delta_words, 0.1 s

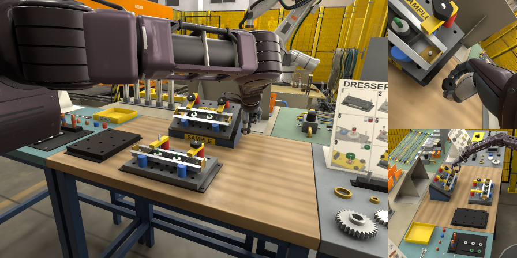R 194 287 792, 0 100 1, 36 -1 93, 28, tips 12 19 104, 20 59 105, 5 59 105, -8 34 50, -18 34 45. Base. Camera 366, 1 34 94, 100 -2 0

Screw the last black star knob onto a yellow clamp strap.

R left 34 up 46 near 10 ccw 12 close 14t502521494i499488497m500490497r500500499l500500499 B500500500
